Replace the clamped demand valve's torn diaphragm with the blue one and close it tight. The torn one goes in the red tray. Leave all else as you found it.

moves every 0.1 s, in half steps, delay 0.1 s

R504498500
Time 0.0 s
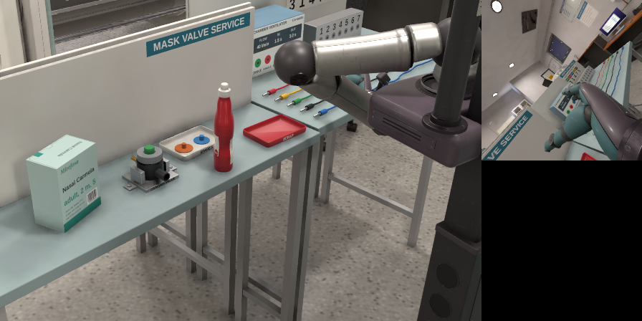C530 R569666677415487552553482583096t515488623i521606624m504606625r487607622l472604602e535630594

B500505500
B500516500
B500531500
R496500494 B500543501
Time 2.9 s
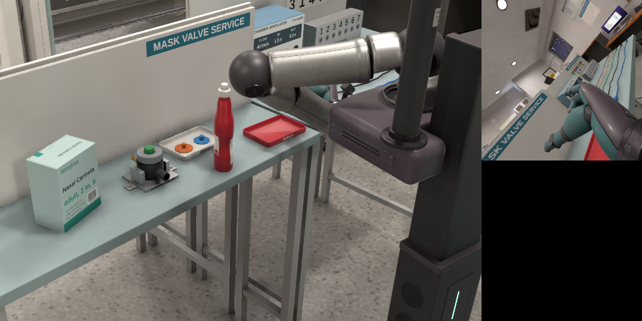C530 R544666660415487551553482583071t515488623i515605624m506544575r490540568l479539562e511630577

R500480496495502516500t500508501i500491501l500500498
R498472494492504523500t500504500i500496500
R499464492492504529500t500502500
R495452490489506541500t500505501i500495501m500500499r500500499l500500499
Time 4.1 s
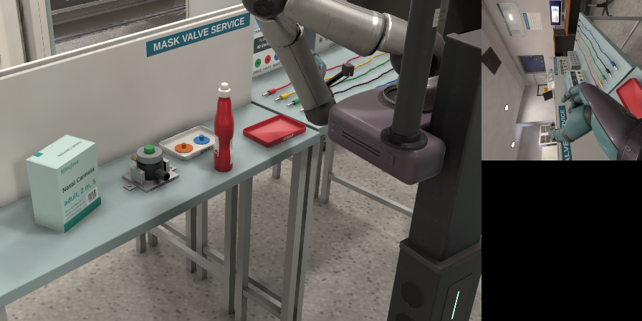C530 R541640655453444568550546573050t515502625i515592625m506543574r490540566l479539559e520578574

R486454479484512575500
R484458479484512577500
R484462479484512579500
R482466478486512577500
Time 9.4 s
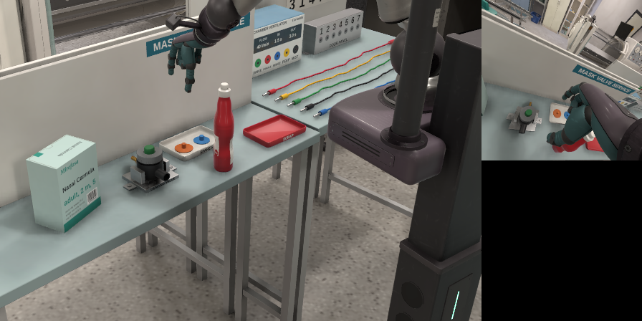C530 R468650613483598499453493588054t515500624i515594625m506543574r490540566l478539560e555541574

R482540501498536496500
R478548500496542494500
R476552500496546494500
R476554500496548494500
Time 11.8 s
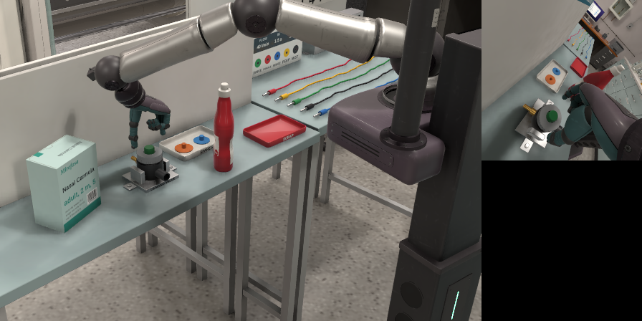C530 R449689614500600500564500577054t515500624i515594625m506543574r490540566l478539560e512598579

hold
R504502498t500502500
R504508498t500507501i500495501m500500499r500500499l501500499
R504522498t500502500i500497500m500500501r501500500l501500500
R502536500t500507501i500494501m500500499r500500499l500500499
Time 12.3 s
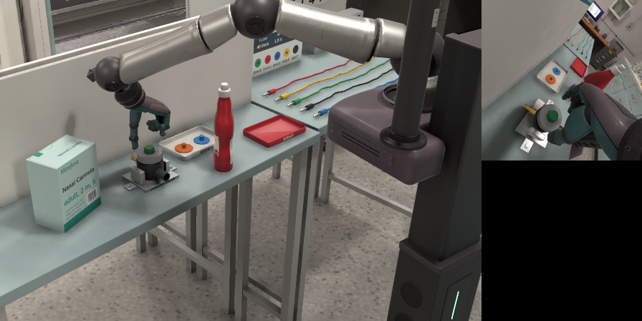C530 R449691614500600500564500577048t515504625i515591626m506543574r490540566l479539559e512599579

R504546500t500498500i500501500m500500501r500500501l500500501
R504550500
R504540500i500502499
R504532500
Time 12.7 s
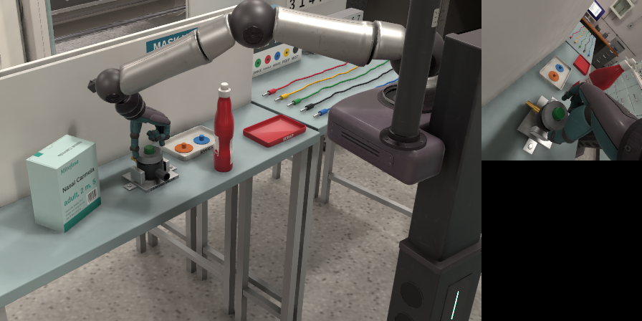C530 R449699614500600500564500577050t516502625i515591626m506543575r490540567l479539560e511605579

R504518500
R504510500
hold
hold
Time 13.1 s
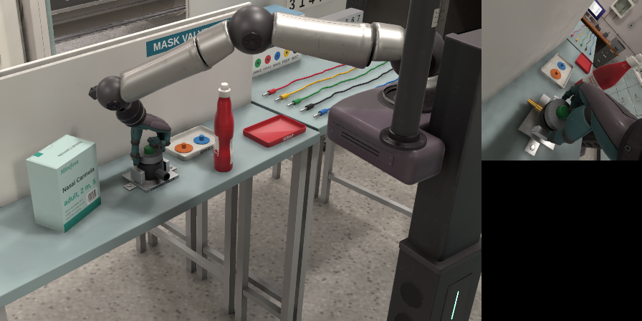C530 R449701614500600500564500577050t516502625i515591625m506543575r490540567l479539560e510607579

Rt500503500i500495500
R502498498
Rt500503500i500495500
Rt500503500i500495500
Rt500503500i500495500
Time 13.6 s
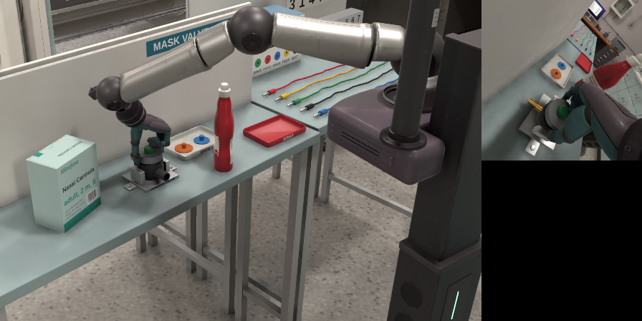C530 R449701614500600500564500577045t515505625i515586625m506543575r490540567l479539560e510607579

Rt500503500i500495500
Rt500503500i500501500
Rt500503500i500501500
hold
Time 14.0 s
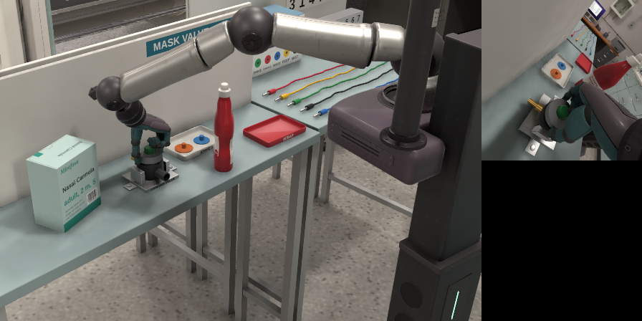C530 R449701614500600500564500577041t516508625i515585625m506543575r490540567l479539560e510607579

Rt500503500
Rt500503500i500494500m500500499r500500499l500500499
Rt500514499i501483499m500500497r500500497l500500497
Rt501525496i502473496l501500497
Rt502529495i503471495m500500497r500500497
Rt502530494i503470494m500500497r500500497l501501497
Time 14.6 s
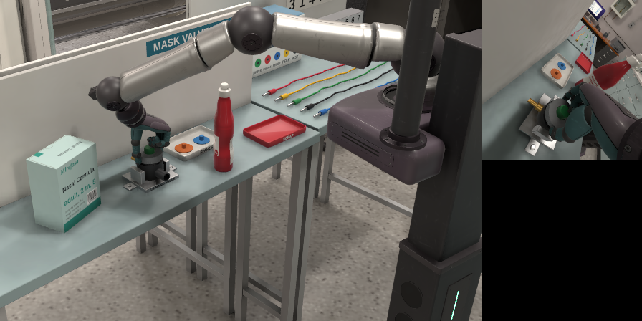C530 R449701614500600500564500577037t515511625i515583625m506544572r490540564l479539557e510607579

Rm500500497r500500497
Rm500500497r500500497l500500498
Rm500500497r500500497l500500498
hold
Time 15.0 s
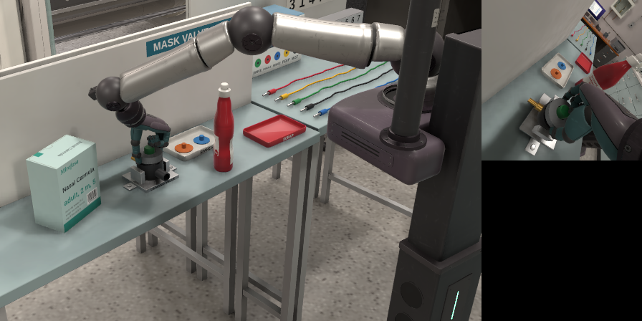C530 R449701614500600500564500577037t515511624i515583625m506544568r490540560l479540555e510607579

Rm500500497r500501497l500501498
hold
R504498500500498500500m500500497l500501498
R504498500500492500500m500501498r499501499
R504498500500482500500
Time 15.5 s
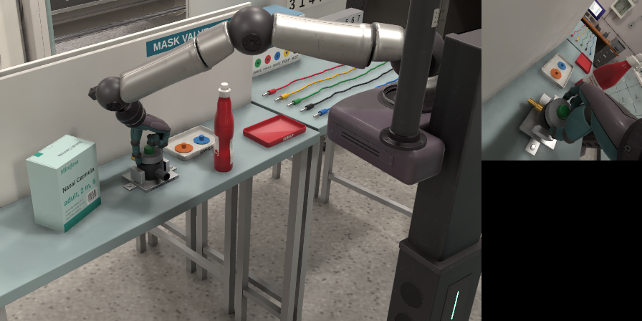C530 R449701614500600500564500577037t515511624i515583625m506544564r490541557l478541552e510607579

R504498500500468500500
R504498500500448500500m500501499r500502499l500501500e511444485
R504498500500422500500
R504496500500398500500
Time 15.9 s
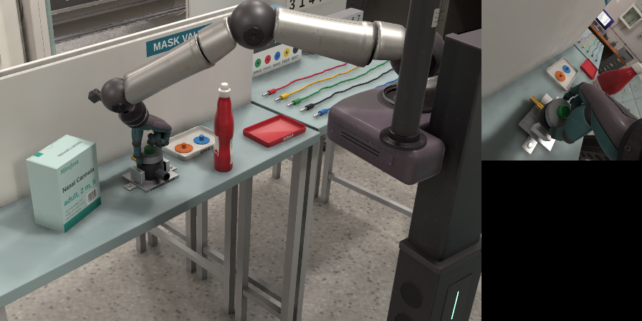C530 R449702614500600500546500589038t516511624i515582625m506545563r490542556l478542551e512599576

R504496500500380500500
R502496500500370502500
R502496500500364502500
R502496498500364502500
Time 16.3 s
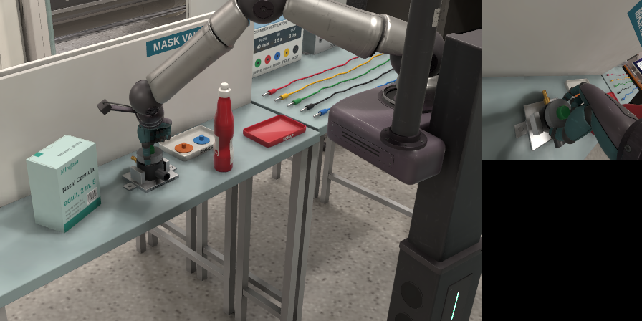C530 R449701615500600500480500598038t516510624i515581625m506545562r490543556l478542551e517584573

R502496498500364500500
R504498498500364500500
R504498498498364500500e494514494
R504496498498366500500
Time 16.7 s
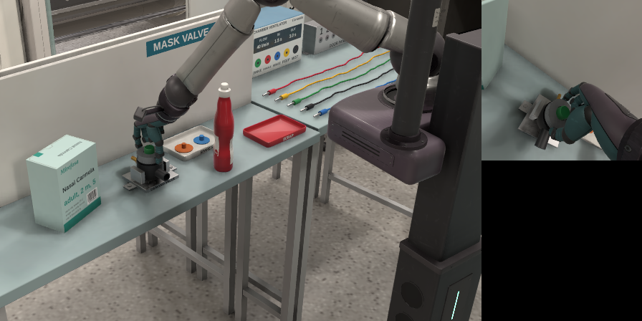C530 R449701615500600501417500556039t516510624i515581625m506545562r490543556l478542551e518580572

R504496498498372500500
R506498498498390502500e486528555
R506498500500414502500
R506498500500444502500
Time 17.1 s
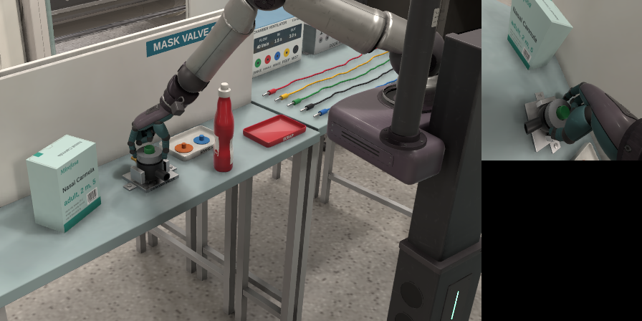C530 R449701614500600500401500489038t516511624i515582625m506545562r490543556l478542551e516584579

R504498500500470500500
hold
hold
hold
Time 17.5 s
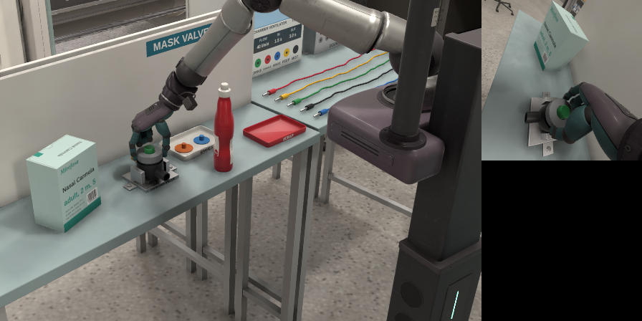C530 R449701614500600500404500471038t515512624i515583625m506545562r490543556l478542551e516586581

hold
R502498500500516500500t501515499i501484499
R502500500500536500500t500499500i500499500
R502498500500566500500t500498500i500502500
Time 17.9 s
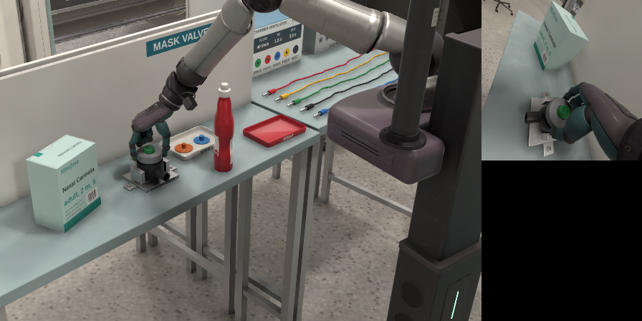C530 R449701614500600500403500477039t514511624i515584626m506545562r490543556l478542551e516585580

R500500500500594500500t501496500i500503500
R500498500500618500500t501493500i500504500m500499503r500499502l500499501
R500498500500630500500t501495500i500504500m500499506r500500504l501498505
R500496502502638502500t500498500i500500499r500499504l500499503
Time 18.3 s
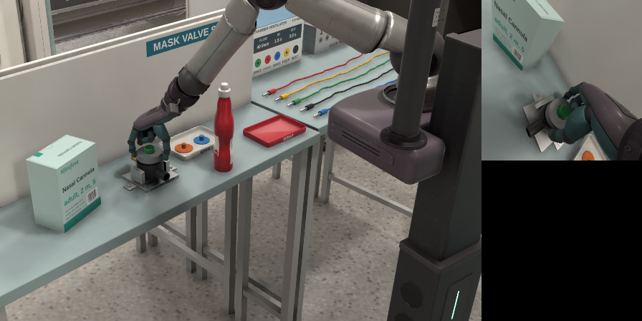C530 R449701614500600499406501535047t515505624i515589625m506544565r490542558l478541553e518581573

R502496502502640500500t500501500i500498500m500500506r500497504l501498505e501496512
R504494500502642500500t500502500m500500505r500497504l500499504
R506496496500642498500m500499505r500498504l501499504
R506498494500642498500r500500502e473566508
